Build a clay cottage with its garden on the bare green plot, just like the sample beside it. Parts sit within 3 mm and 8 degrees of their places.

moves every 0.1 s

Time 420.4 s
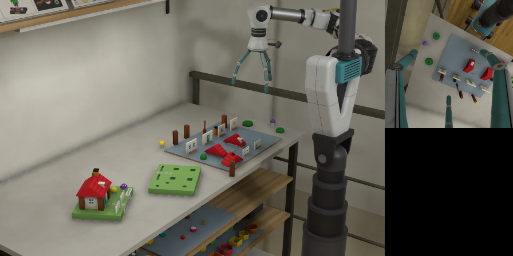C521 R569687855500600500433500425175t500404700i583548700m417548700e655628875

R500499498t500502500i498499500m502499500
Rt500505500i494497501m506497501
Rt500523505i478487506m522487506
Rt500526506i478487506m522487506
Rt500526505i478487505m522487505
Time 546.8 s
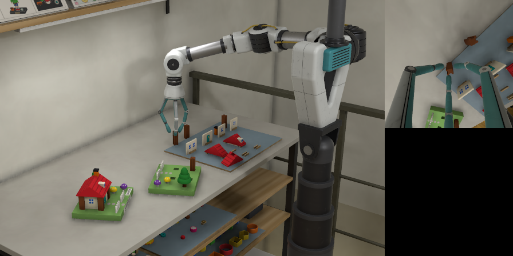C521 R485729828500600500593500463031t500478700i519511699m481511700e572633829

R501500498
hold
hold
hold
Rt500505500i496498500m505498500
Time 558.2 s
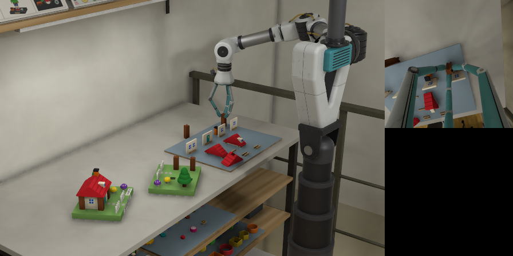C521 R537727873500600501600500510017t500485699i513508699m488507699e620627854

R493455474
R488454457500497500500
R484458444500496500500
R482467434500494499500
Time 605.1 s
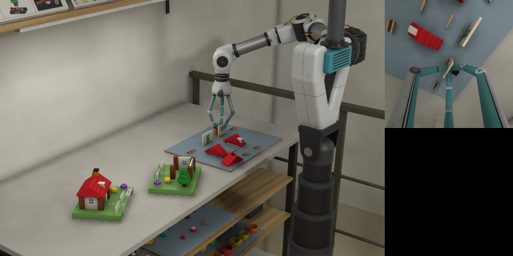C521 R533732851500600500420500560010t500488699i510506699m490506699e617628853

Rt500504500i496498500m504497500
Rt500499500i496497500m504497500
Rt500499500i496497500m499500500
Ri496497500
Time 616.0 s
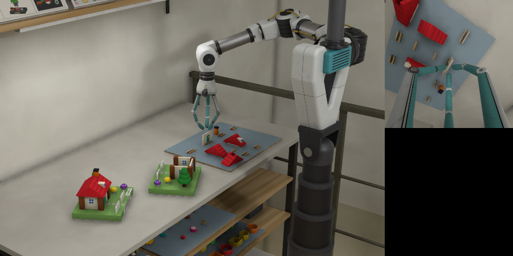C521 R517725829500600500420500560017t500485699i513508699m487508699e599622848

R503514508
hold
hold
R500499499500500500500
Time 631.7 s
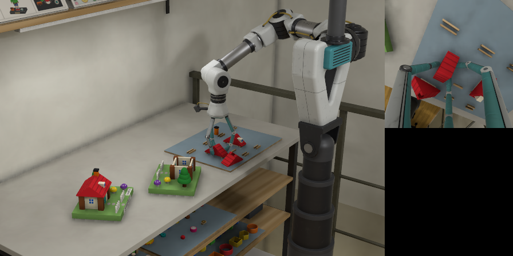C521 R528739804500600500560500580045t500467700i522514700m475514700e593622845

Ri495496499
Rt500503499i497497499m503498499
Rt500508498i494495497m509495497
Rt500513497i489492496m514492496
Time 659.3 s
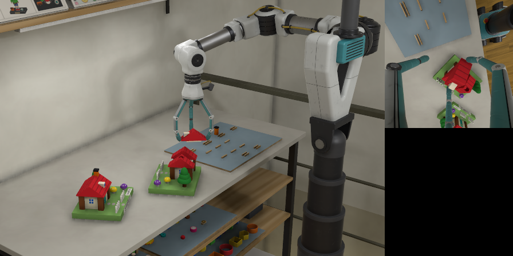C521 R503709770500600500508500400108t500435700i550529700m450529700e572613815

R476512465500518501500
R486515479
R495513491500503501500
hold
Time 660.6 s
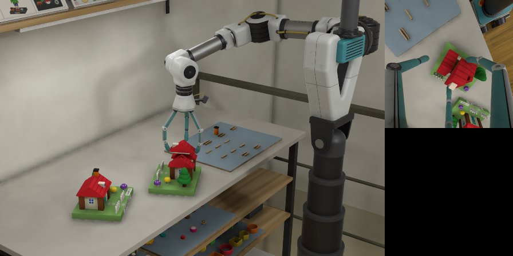C521 R495715758499600503487503401108t500435700i550529700m450529700e565617806

R500503499
R500505499
R500506499
R500506498
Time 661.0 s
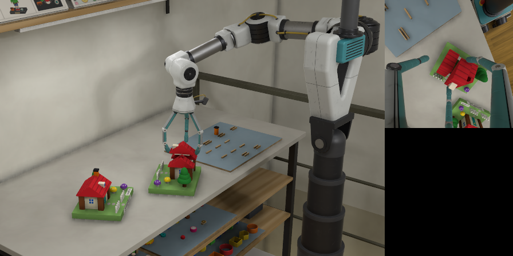C521 R495717758498600503487503401108t500435700i550529700m450529700e565618805

R500506498
R500506498
R501506499
R501506499
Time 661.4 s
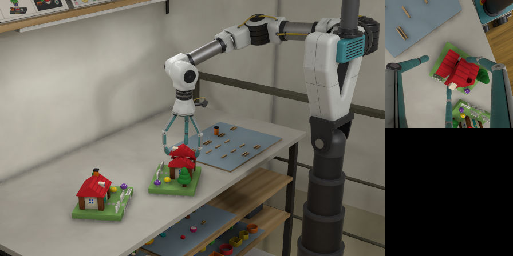C521 R494719758498600503487503401108t500435700i550529700m450529700e565619805

R501506499
R500506498
R500506498
R500506498
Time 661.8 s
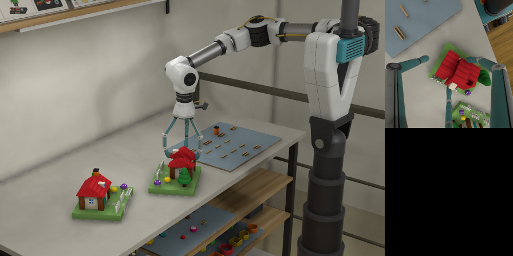C521 R495722758498600503487503401108t500435700i550529700m450529700e565620805

R500506499
R500507499
R500507499
R500507499
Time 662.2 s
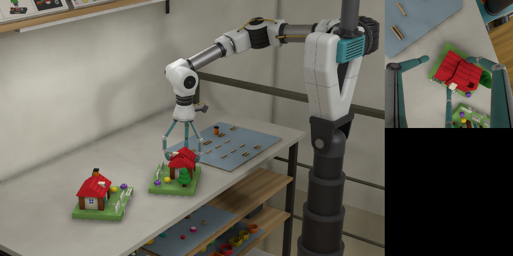C521 R495724758498600503487503401108t500435700i550529700m450529700e565622804

R500506499
hold
hold
hold
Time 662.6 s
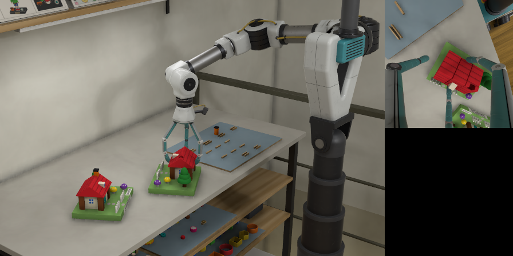C521 R495726758498600503487503401108t500435700i550529700m450529700e564623804

Ri510506499m490506499
Ri511506499m489506499
Ri511506499m489506499
hold
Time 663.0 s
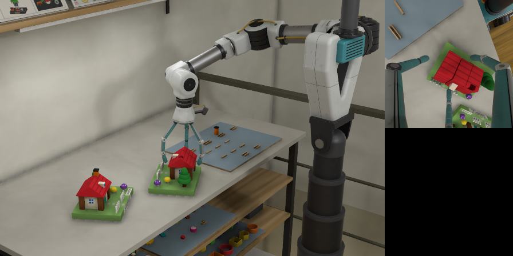C521 R495726758498600503487503401124t500435700i561535699m440535699e565623804

Ri500500501m500499500
Ri497499501m502498501
Rm503498501
Ri498499500
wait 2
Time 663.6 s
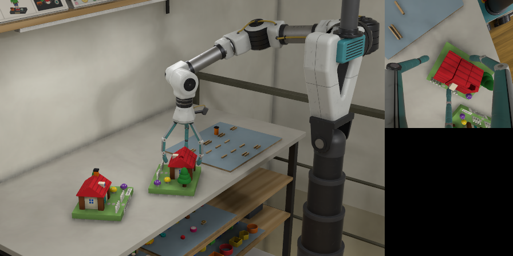C521 R494726758498600503487503401120t500435700i558534700m442533700e565623804

R501489499t500505500i496497500m504498500
R501477500t500511500i491495500m509495500
R503460506500499500500t500512500i490494500m510495500
R506452516500497500500t500512500i490494500m510494500
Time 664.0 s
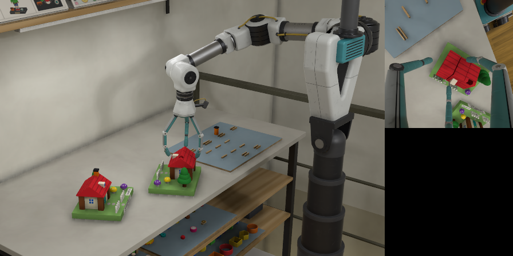C521 R495718759498600503487503401099t500446700i549528700m451529700e565620806

R513459536500493500500t500512500i490494500m510494500
R519475555500489499500t500512500i490494500m510494500
R525490569499486499500t500512500i490494500m510494500
R526497574499484499500t500512500i490494500m510494500
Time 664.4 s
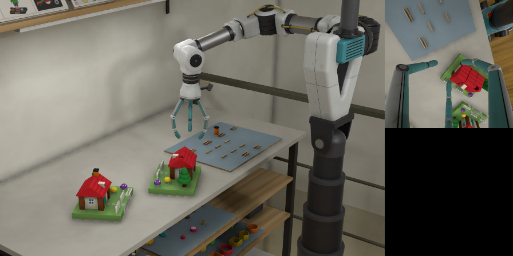C521 R501710778498600502500502400069t500462700i537521700m463521700e575613818

R527499574499481499500t500512500i490494500m511494500
R526499573500479499500t500512500i489494500m511494500
R526500573500478499500t500511500i489494500m511494500
R526501573500478499500t500505500i490494500m510494500
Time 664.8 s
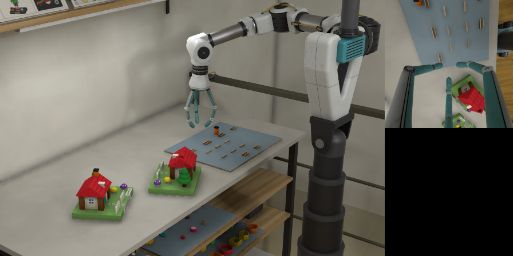C521 R510710803498600501524501403039t500477700i523514700m477514700e590613831

R526503574500478499500t500503500i495497500m505497500
R526505573500478499500t500502499m502499499e536504520
R525509573500479499500t500507498i494497498m506496498
R525513572500481499500t500501500i499499500m501499500
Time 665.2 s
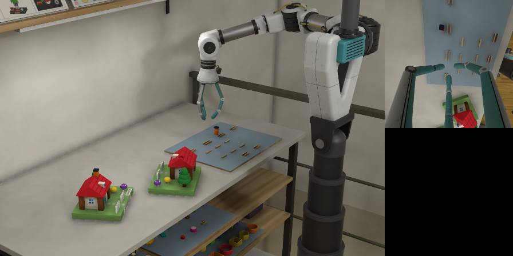C521 R518712829499600500548500412026t500482698i517510699m483510699e603614839

R524520570500483499500t500498501
R523526565500486499500i502501501
R519533554501490500500
R515537540501493500500
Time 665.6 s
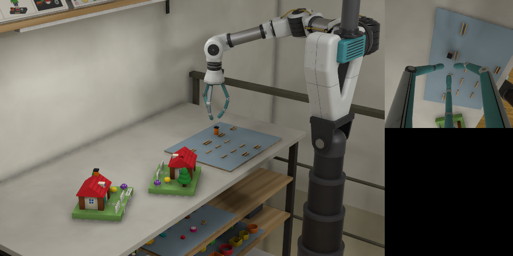C521 R526722851500600499561499421030t500478700i518510699m482510700e610620842

R509534524
R505528512501498500500
R501517503
hold
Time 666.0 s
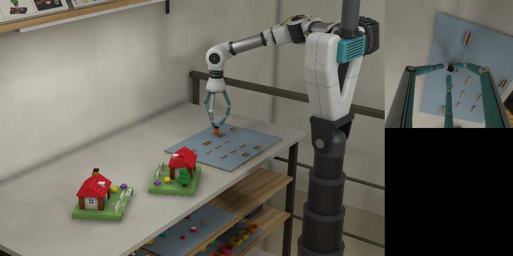C521 R528731856500600499563499422030t500478700i518510699m482510700e610626841

hold
hold
hold
R500496499500494500500
R501494499500487500500
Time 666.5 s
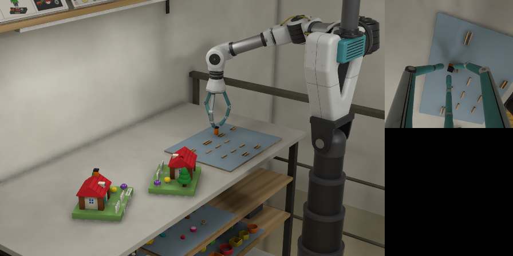C521 R527731855500600500564500423030t500478700i518510699m482510700e610627841

R501492498500476500500
R501492497500467500500
R501494497500459500500
R502497496500455500500
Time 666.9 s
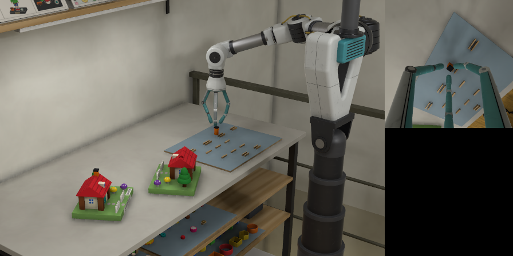C521 R528729855500600500586500449030t500478700i518510699m482510700e611626841

R502500497500457500500
R502503497500462500500
R501504498501471500500e499502499
R500505498501479500500e498502499
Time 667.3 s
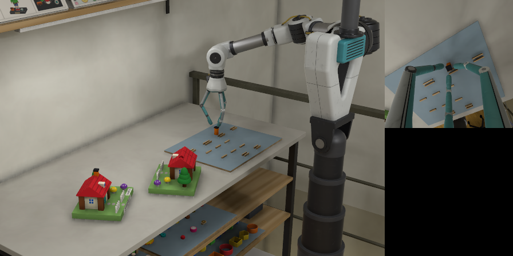C521 R528730855500600500599500489030t500478700i518510699m482510700e611627841

R500503498500488501500e498501499
hold
hold
hold
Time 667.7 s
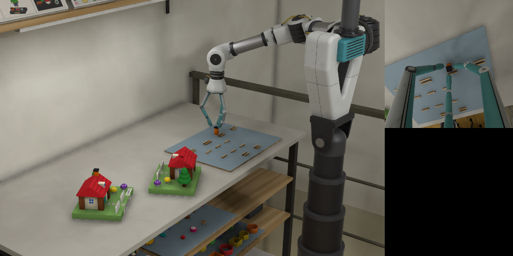C521 R528731855500600500600500504030t500478700i518510699m482510700e611626841

hold
R500498499
R500501499
R500506499
R500510499501501499500
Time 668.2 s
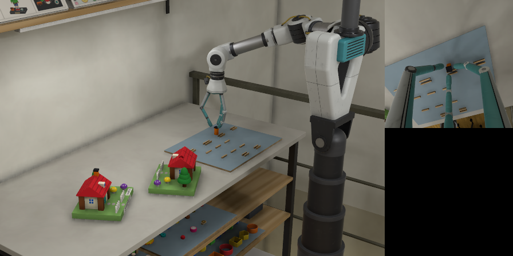C521 R528732855499600500600501503030t500478700i518510699m482510700e611627841

R500511499
R500509498
hold
hold
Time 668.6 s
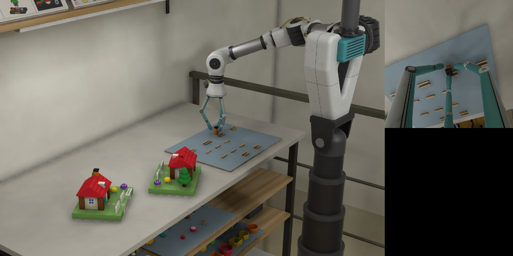C521 R528736855500600500600500502030t500478700i518510699m482510700e609629840

hold
hold
Rt500505500i496498500m505498500
hold
Rt500505500i496498500m505497500
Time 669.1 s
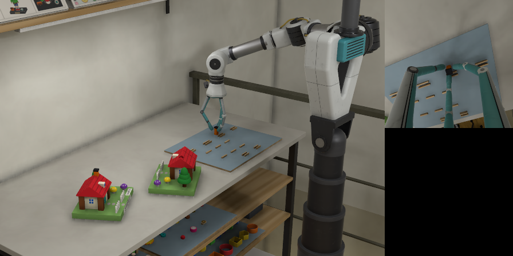C521 R528736855500600500600500502021t500483700i515509699m486509700e609629840

Rt500505500i496498500m504497500
Rt500505500i496498500m504497500
Rt500505500i496498500m505497500
Rt500501500i499499500m501499500
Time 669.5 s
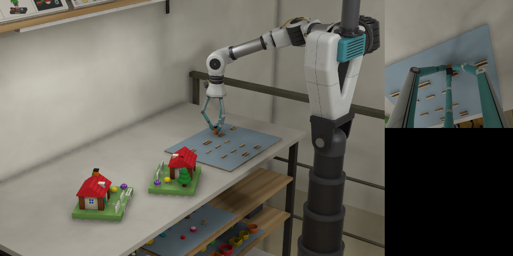C521 R528736855500600500600500502014t500487700i512508700m489506700e609629840

Rt500504498i494496497m506497497
R500493498
R500484498t500506498i494496498m507496498
R498470492500499500500
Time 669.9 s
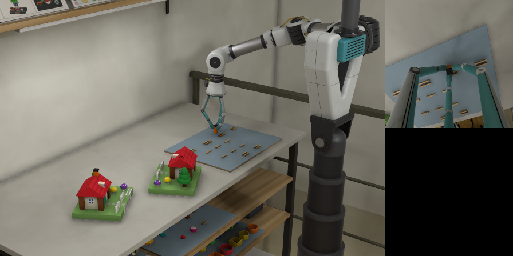C521 R528733855500600500600500502013t500488699i512507699m490506700e610628840

R496457483500498500500
R491450469500496500500m506496498
R486450455500495500500
R482456443500492500500
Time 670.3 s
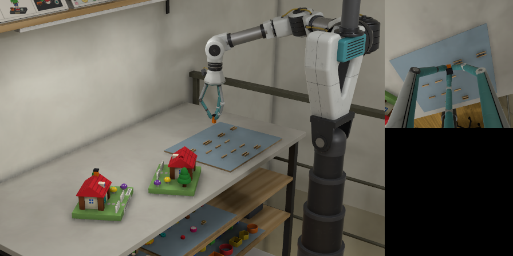C521 R525718844500600501600500507012t500488699i512507700m490506700e611620842

R479464434500490499500
R478471430500489499500
R477477427499487499500
R477481427499486500500
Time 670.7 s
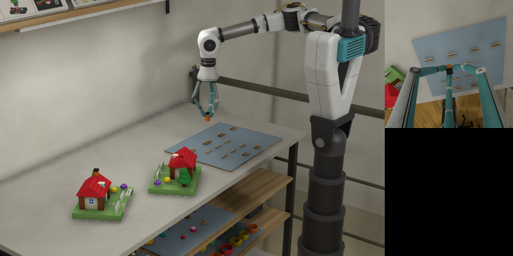C521 R517708821500600501598500521012t500488699i512507700m490506700e603614839

R477485426499485500500
R477488426500485500500
R476490426500485500500i494497498m505495497
R476492425500485500500e459495471
